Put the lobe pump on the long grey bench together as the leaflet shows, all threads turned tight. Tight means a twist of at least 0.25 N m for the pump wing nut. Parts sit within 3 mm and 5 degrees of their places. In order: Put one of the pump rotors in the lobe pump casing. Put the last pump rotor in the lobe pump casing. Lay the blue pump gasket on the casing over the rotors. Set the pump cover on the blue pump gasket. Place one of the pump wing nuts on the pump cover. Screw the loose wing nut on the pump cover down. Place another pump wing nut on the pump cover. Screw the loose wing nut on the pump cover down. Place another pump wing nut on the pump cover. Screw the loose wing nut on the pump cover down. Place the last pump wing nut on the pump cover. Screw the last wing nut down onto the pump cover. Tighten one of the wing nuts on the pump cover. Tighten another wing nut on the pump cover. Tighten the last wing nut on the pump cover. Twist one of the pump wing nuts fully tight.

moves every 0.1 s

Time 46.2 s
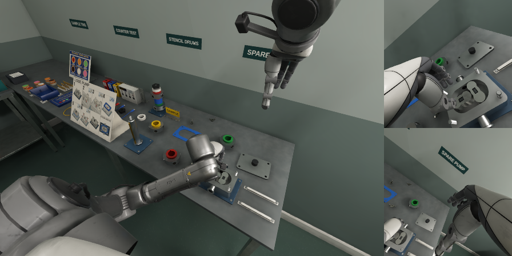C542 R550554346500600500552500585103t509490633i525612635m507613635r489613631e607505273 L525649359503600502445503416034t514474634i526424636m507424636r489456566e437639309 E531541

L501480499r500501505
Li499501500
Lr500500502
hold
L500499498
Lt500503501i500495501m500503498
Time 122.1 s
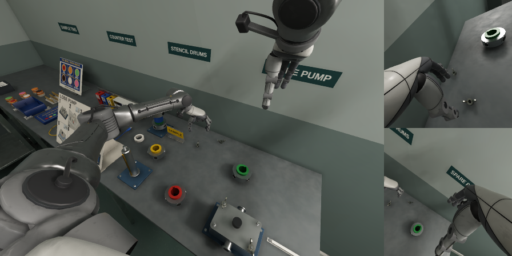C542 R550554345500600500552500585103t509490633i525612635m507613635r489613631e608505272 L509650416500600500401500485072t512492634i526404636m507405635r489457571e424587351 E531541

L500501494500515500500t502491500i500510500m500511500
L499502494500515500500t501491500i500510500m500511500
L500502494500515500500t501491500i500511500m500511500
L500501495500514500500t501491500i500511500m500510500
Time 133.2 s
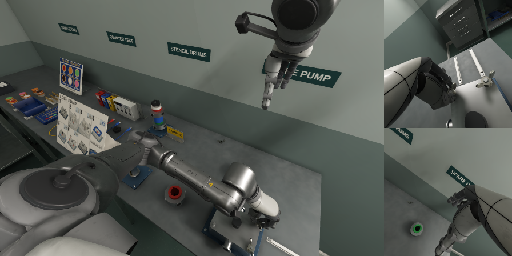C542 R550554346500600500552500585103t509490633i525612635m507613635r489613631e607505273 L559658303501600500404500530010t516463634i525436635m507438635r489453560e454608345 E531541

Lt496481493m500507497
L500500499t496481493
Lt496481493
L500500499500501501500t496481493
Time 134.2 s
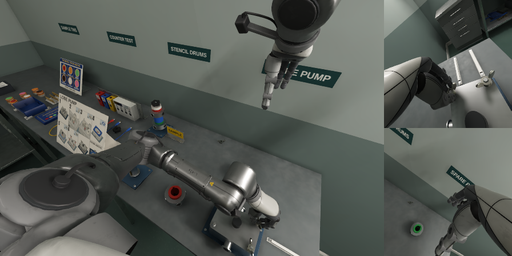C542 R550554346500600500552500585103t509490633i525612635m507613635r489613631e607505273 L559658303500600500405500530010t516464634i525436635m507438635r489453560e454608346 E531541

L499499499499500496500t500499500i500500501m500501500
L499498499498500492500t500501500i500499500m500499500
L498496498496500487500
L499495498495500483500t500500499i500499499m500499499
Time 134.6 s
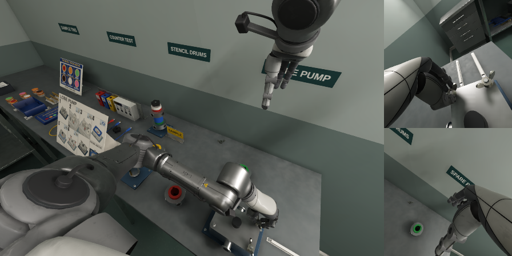C542 R550554346500600500552500585103t509490633i525612635m507613635r489613631e607505273 L559657303511599497405511530014t516466634i525435635m507437635r489453560e447611343 E531541

L500494498494500481500t500500499m500499500
L502495496495500484500t500503499i500495500m500495500
L504495495497500490500t499505499i500491500m500489500r500502505
L507496494499500495500t499509499i500488500m500487500
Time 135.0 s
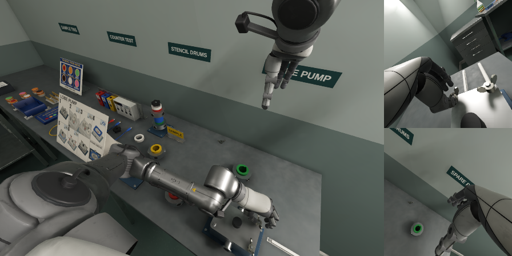C542 R550554346500600500552500585103t509490633i525612635m507613635r489613631e608505273 L560655302532594490410534528026t515473634i525429635m507431635r489454562e438617337 E531541

L509496494t498511500i500488501m500487501r500501506
L508497494t498512500i500488501m500488501r500501506
L506498494t498512499i500489500m500489500
L504499496t498513499i500489500m500489500r500501503
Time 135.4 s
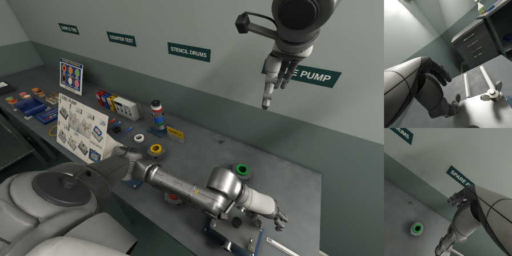C542 R550554346500600500552500585103t509490633i525612635m507613635r489613631e607505273 L563654300533594490411535528058t512489633i525413636m507415636r489456570e440618336 E531541

Lt498514499i500489500m500489500
Li500489500m500489500
L500499498t500502501m500492500r500500501
Lt500497501i500497500
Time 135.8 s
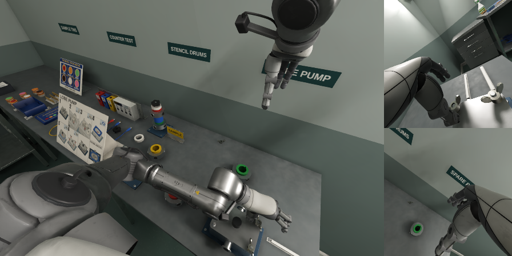C542 R550554346500600500552500585103t509490633i525612635m507613635r489613631e607505273 L564654300534594490411535528085t510502633i526400636m507401636r489456571e441619336 E531541

L504499502
L510499510
L517500510
L521500504500500500500
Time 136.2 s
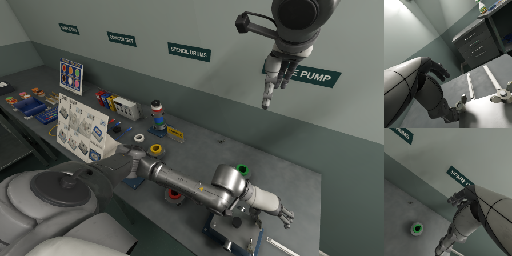C542 R550554346500600500552500585103t509490633i525612635m507613635r489613631e608505273 L567654303534594490411535528083t511499634i526399636m507400636r489456571e444617338 E531541

L521499494
L518499485
L510499479t501496501
L499499475t501495501
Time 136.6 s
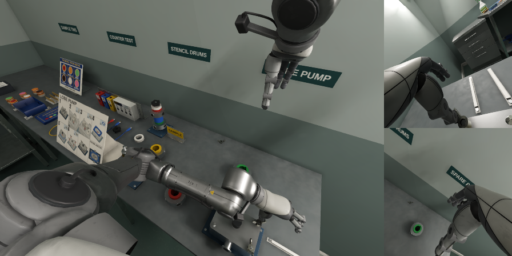C542 R550554346500600500552500585103t509490633i525612635m507613635r489613631e607505273 L574654299533594490411535528086t510502633i526399636m507400636r489456571e452620336 E531541

L489499478
L481500483t501495501
L477501494
L477501505t500502500
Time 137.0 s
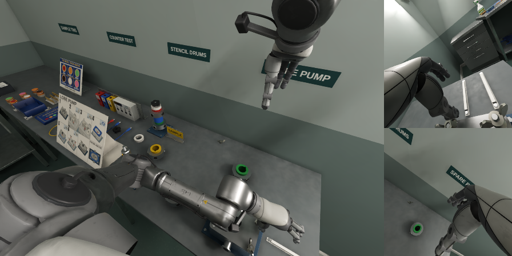C542 R550554346500600500552500585103t509490633i525612635m507613635r489613631e607505273 L568654293534594490411535529077t511493635i526399636m507400636r489456571e446623333 E531541

L483501515t499504499
L492501520t499506499
L503500521t499507499
L512499518t499506499
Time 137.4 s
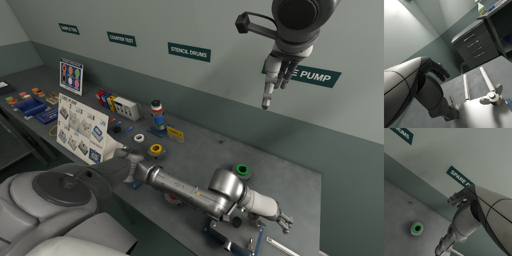C542 R550554346500600500552500585103t509490633i525612635m507613635r489613631e608505273 L565654300534594490411535528081t511497634i526399636m507400636r489456571e442619336 E531541

L519499511t499505499
L523499501
L521499491t500499500
L515499482t500497500
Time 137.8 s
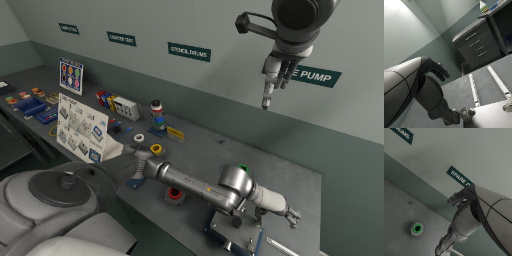C542 R550554346500600500552500585103t509490633i525612635m507613635r489613631e607505273 L573654302533594490411535528087t510503633i526399636m507400636r489456571e449618337 E531541

L506499477t501496501
L496500475t501495501
L485500479
L478500486t501497500
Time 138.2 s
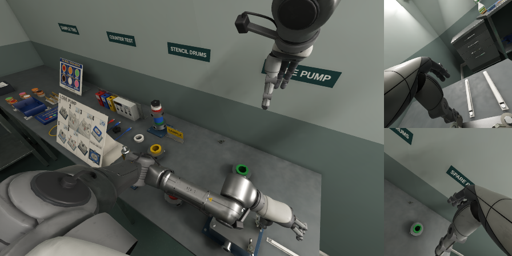C542 R550554346500600500552500585103t509490633i525612635m507613635r489613631e607505273 L572654294534594490411535529081t511497634i526399636m507400636r489456571e450623333 E531541

L477500497
L479501509
L486501517t499504500
L496500522t499506500
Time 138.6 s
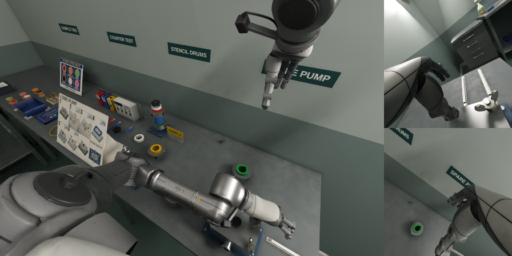C542 R550554346500600500552500585103t509490633i525612635m507613635r489613631e608505273 L564654297534594490411535528078t511495634i526399636m507400636r489456571e442621334 E531541

L506500521t499506499
L515500516
L521500507t500503499
L523499497
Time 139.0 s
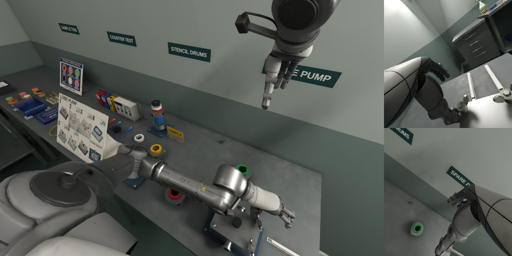C542 R550554346500600500552500585103t509490633i525612635m507613635r489613631e608505273 L569655304533594490411535528086t510502633i526399636m507400636r489456571e446618338 E531541

L519499487t500499500
L512499479t500497501
L502499476t501496501
L491499475t501495501
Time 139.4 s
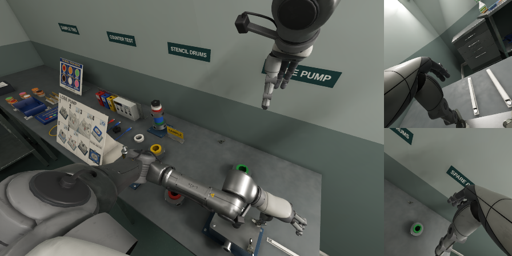C542 R550554346500600500552500585103t509490633i525612635m507613635r489613631e607505273 L574654298533594490411535529086t510502633i526399636m507400636r489456571e451621335 E531541

L482500481
L477500490t500498500e480502498
L477501502
L481501513
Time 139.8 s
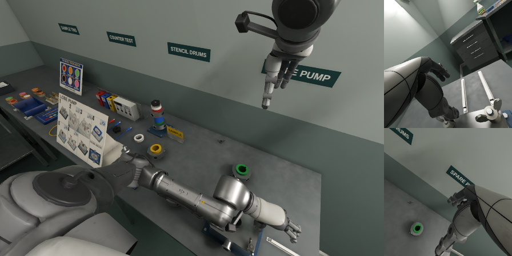C542 R550554346500600500552500585103t509490633i525612635m507613635r489613631e607505273 L566654294534594490411535529078t511494634i526399636m507400636r489456571e444623334 E531541

L490501519t499504500
L500500522t499505499
L510499519t499505499
L518499514t499505499
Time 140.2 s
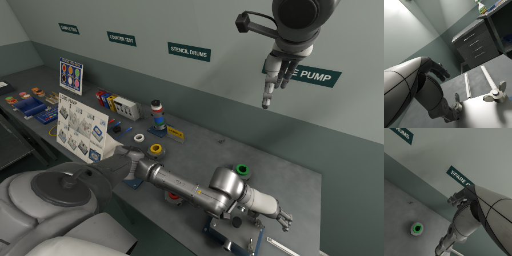C542 R550554346500600500552500585103t509490633i525612635m507613635r489613631e608505273 L566655302534594490411535528083t511499634i526399636m507400636r489456571e442617338 E531541

L522499503
L522500493
L517499484t500498501
L509499477
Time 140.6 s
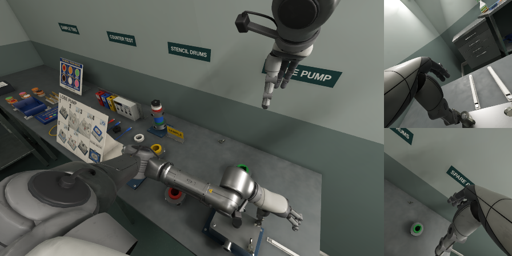C542 R550554346500600500552500585103t509490633i525612635m507613635r489613631e607505273 L574655301533594490411535528088t510504633i526399636m507400636r489456571e451619337 E531541

L498499476t501495501
L487500477t501495500
L480500484t501496500
L476501494
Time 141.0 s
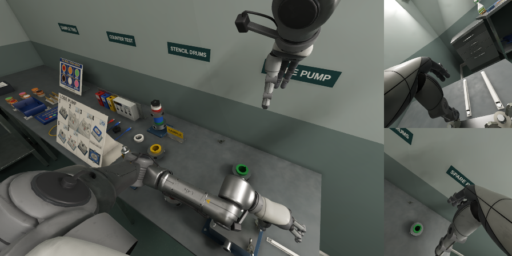C542 R550554346500600500552500585103t509490633i525612635m507613635r489613631e607505273 L570654293534594490411535529079t511496634i526399636m507400636r489456571e448623333 E531541

L478501506
L484501515t499504500
L494500520
L504499522t499505499
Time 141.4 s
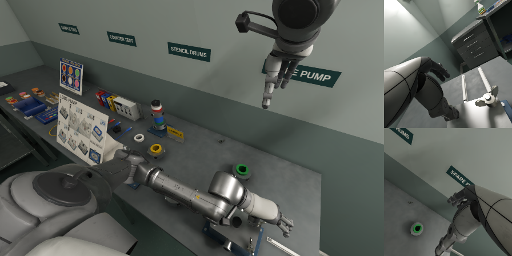C542 R550554346500600500552500585103t509490633i525612635m507613635r489613631e608505273 L564655298534594490411535528079t511495634i526399636m507400636r489456571e441620336 E531541

L511498517t499505499
L514498510t499504499
L515497503
L513498499t500499500
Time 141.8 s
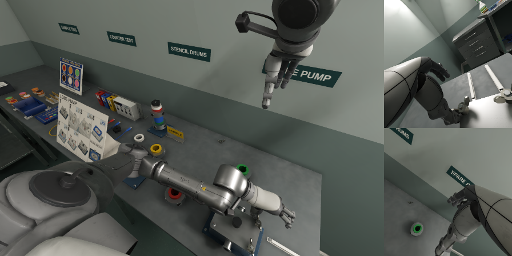C542 R550554346500600500552500585103t509490633i525612635m507613635r489613631e607505273 L569654303533594490411535528086t510503633i526399636m507400636r489456571e446617339 E531541

L509498497
L505498498t501496501
Lt501494501
Lt501492501
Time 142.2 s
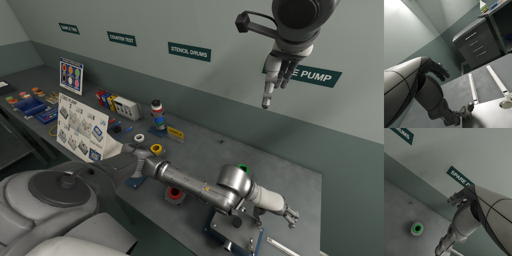C542 R550554346500600500552500585103t509490633i525612635m507613635r489613631e608505273 L571654303533594490410535528089t510505633i526399636m507400636r489456571e448617339 E531541

Lt501490501
L500499499t501496501i500503500m500503500
L495498500t500497501i500506500m500507500
L494489501i500509500m500510500
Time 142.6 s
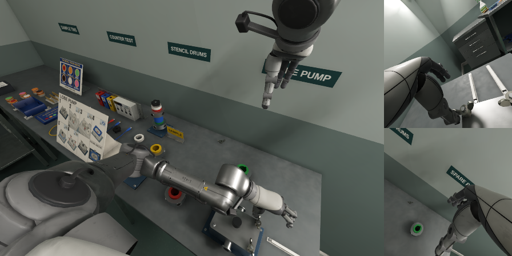C542 R550554346500600500552500585103t509490633i525612635m507613635r489613631e607505273 L569654304533594490411535528082t510503634i526404636m507405636r489456571e446617339 E531541

L496475501500500500500i500510500m500510500
L496471508499496501500i500510500m500510500
L494480523498489502500t500501500i500510500m500511500
L492490534498484503500i500511500m500511500
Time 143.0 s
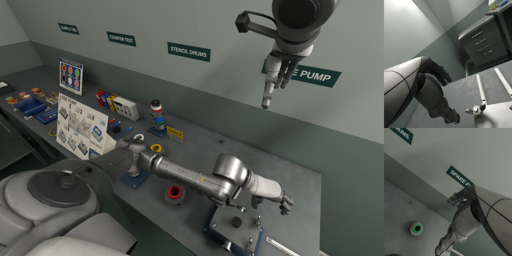C542 R550554346500600500552500585103t509490633i525612635m507613635r489613631e607505273 L567645309533594491408534521069t510502634i526416636m507417636r489456571e443613341 E531541

L491498538498482503500i500511500m500511500
L491502539498482503500t500501500i500506500m500506500
L492503539498482503500i500506500m500505500
L492502538498482504500t500497500i500502499m500502499
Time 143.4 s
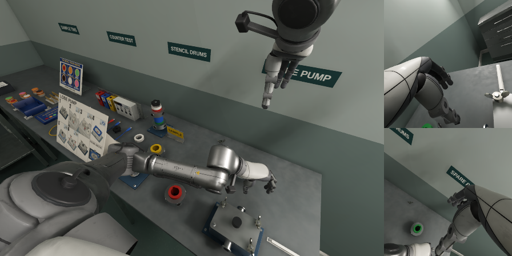C542 R550554346500600500552500585103t509490633i525612635m507613635r489613631e607505273 L563645328530595496405529492059t510503634i526427636m507428636r489456571e438615339 E531541

L492503539499481504500t500489501i499504499m500504498r500500498
L492503539499481504500t500499500i500502500m500501500r500501500
L492503539498481504500t500499500
L492502539498482504500t500498499r500500501
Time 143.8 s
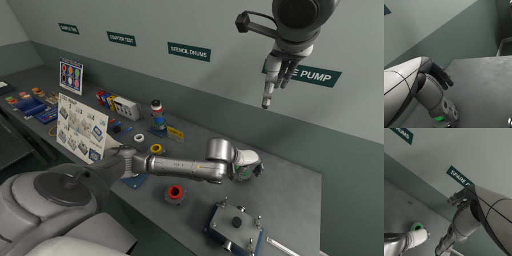C542 R550554346500600500552500585103t509490633i525612635m507613635r489613631e607505273 L560646345525597500409523465053t510499634i525430635m507429635r489457571e437617337 E531541

L492502539499482503500t501492499e504500501
L492502539499481503500t502491500
L492503539499481504500t502490500
L492502539498482504500t502490500
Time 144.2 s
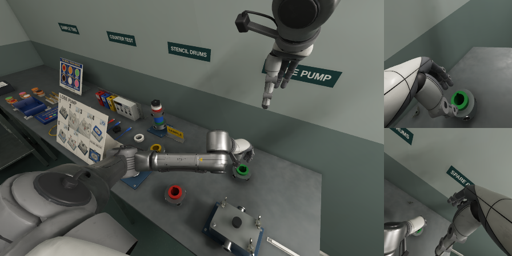C542 R550554346500600500552500585103t509490633i525612635m507613635r489613631e607505273 L556648363520598503421518442041t512487634i526430635m507429635r489457571e438618337 E531541

L493502539498482504500t502489500
L493502540499481504500t502489500
L492502539499481504500t502489500
L492502539498482504500t500497500i500501500m500502500
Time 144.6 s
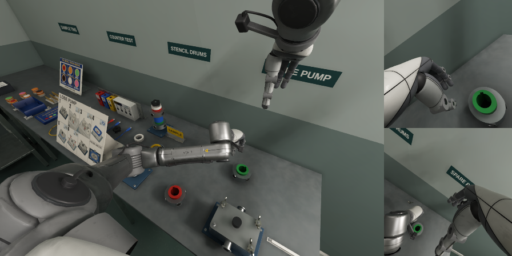C542 R550554346500600500552500585103t509490633i525612635m507613635r489613631e607505273 L553649378514599504436512424029t514475634i526430635m507429635r489457571e443617338 E531541

L493502539498482504500t500491498i499505499m500505498r500500498
L493502539499482504500t500499500i500499500m500499500r500500499
L492502539499481504500i500499500m500499500r500500501e522492507
L492502539499481504500t500495499i500501499m500501499r500500499e523490508
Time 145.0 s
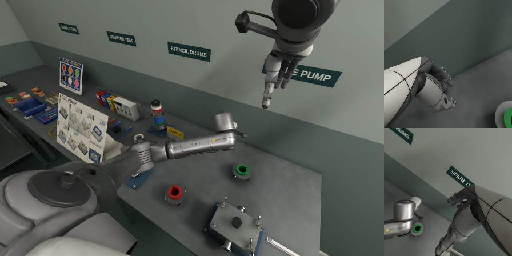C542 R550554346500600500552500585103t509490633i525612635m507613635r489613631e607505273 L548650397507600503461505408025t515472634i525430635m507430635r489457571e451615340 E531541

L492502540499482504500t500500501i500499500m500499500r500500501
L493502539498482504500t500501500i500499500
L493501538498482503500t500497500i500501500m500501500r500500499
L494501534499484503500t500499500i500499500m500499500r500500501
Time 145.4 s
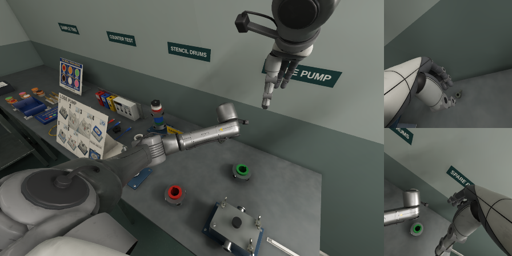C542 R550554346500600500552500585103t509490633i525612635m507613635r489613631e607505273 L545652414502600500486500401021t515469634i525431635m507431635r489457571e461610343 E531541

L495501527500488503500r500500501
L497500517500492502500r500500501
hold
hold
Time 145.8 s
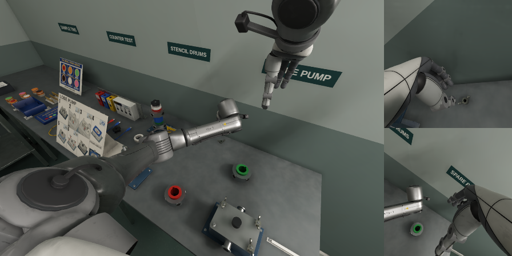C542 R550554345500600500552500585103t509490633i525612635m507613635r489613631e607505272 L543652420500600499496499400023t515469634i525429635m507429635r489457572e468607345 E531541

L500498498
hold
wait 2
L501498499
hold
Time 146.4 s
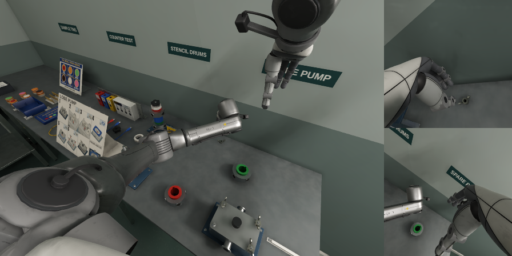C542 R550554345500600500552500585103t509490633i525612635m507613635r489613631e607505273 L543652421500600500495500400023t515469634i525429635m507429635r489457572e468607345 E531541

hold
L500498498
hold
L500500498500499500500
L500511498500498500500
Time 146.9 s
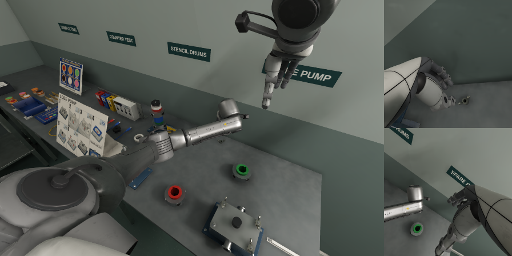C542 R550554345500600500552500585103t509490633i525612635m507613635r489613631e607505273 L544652421500600500496500400023t515469634i525429635m507429635r489457572e468607345 E531541

L500523498500496500500
L500531498501495500500
L499534499501495500500
L499535498e513505493
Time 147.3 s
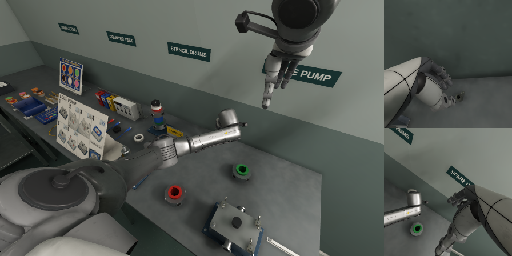C542 R550554345500600500552500585103t509490633i525612635m507613635r489613631e607505273 L543666421500600500503500400023t515469634i525429635m507429635r489457572e472611341 E531541

L499532498500498500500e513503494
L499524498
L500517498
L501509498
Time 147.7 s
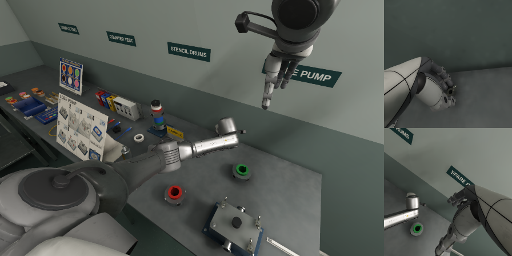C542 R550554345500600500552500585103t509490633i525612635m507613635r489613631e607505273 L543676420500600499504499400023t515469634i525429635m507429635r489457572e475613339 E531541

hold
hold
L499498499
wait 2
L499498499
hold
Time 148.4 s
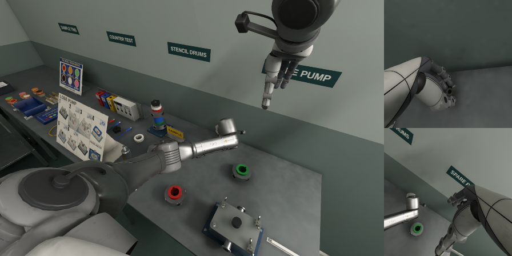C542 R550554345500600500552500585103t509490633i525612635m507613635r489613631e607505273 L543677420500600500504500400023t515469634i525429635m507429635r489457572e475613339 E531541

L499498498
hold
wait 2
Lt500497500i500502500m500503500
Lt501496500i500503500m500504500
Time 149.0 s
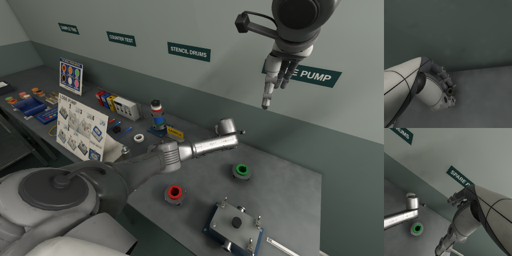C542 R550554345500600500552500585103t509490633i525612635m507613635r489613631e607505273 L543677420500600500504500400022t515469634i525430635m507430635r489457572e475613339 E531541

Lt501496500i500503500m500504500
Lt501497500i500503500m500504500
Lt500497500i500503500m500504500
Lt500499500i500504500m500504500
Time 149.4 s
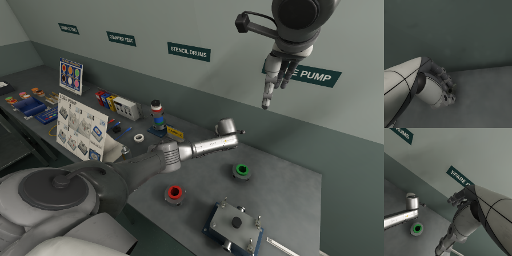C542 R550554345500600500552500585103t509490633i525612635m507613635r489613631e607505273 L543677420500600500504500400014t516465634i525433635m507435635r489457572e475613339 E531541

Lt500501500i500499500m499500500
Lt501492498i500502499m499503499r500500499
Lt502483495i499505498m500506497r500500497
Lt502479493i499509497m500509496r500500497
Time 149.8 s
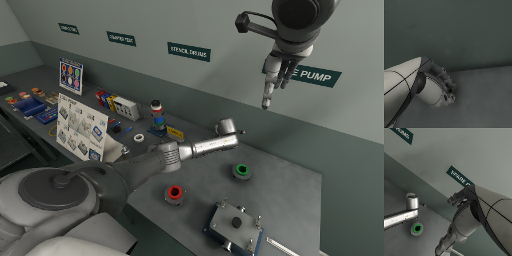C542 R550554345500600500552500585103t509490633i525612635m507613635r489613631e607505273 L543677420500600500504500400012t516463634i526434635m507436635r489457570e475613339 E531541

Lt501481493i498510497r500500497
Lt501482494i498511497m499509496r500500497
Lt501482494r500500497
Lt501482493r500500497
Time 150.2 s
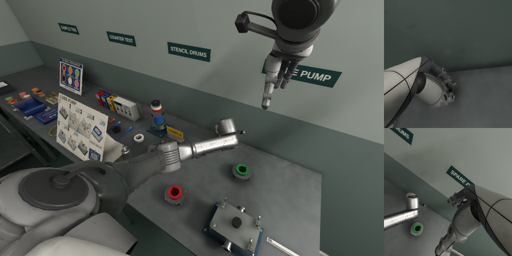C542 R550554345500600500552500585103t509490633i525612635m507613635r489613631e607505273 L543677420500600500504500400010t517462634i525434635m506437635r489457566e475613339 E531541

Lt501482493r500499497
L499490499t501482493r500499497
L499476498t501482494i498511496r500499497
L501464493500503500500t501482494i498512496
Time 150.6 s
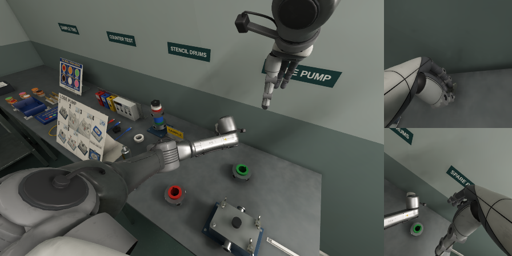C542 R550554345500600500552500585103t509490633i525612635m507613635r489613631e607505272 L543672420500600500504500400010t517462633i525434635m506437635r489455562e473612339 E531541

L504458483500508500500t501482494r500499498
L505461473500512500500t501482494
L507470465500516500500t500482493r500498499e478500504
L508476462500518501500t500482493e479500503
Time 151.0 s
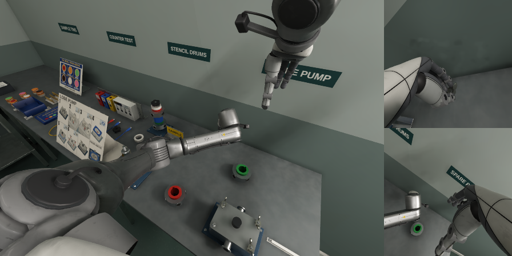C542 R550554345500600500552500585103t509490633i525612635m507613635r489613631e607505273 L545657411500600501488501401010t516462634i525434635m506437634r489454560e464613341 E531541

L508479462499518501500t500482493e482500502
L507482466499516500500t500482494
L507484472499513500500t500482494m500507497
L504490480499509500500t500482494
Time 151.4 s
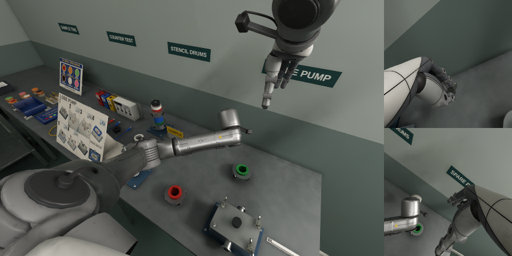C542 R550554346500600500552500585103t509490633i525612635m507613635r489613631e607505273 L548649397500600501466501406010t516462634i525434635m506437634r489453560e457613342 E531541

L502495490t500482493
Lt500482493
Lt500482493
Lt499482494
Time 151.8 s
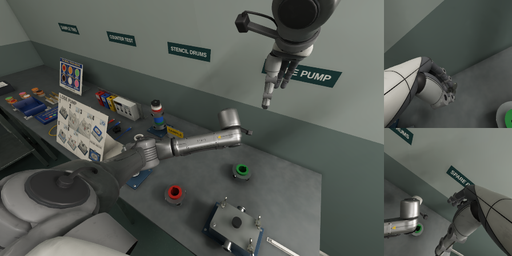C542 R550554346500600500552500585103t509490633i525612635m507613635r489613631e607505273 L549648395500600500462500407010t517462634i525434635m506437635r489453560e456613342 E531541

Lt499482494
Lt499482494
L501499498t499482493
Lt499482493
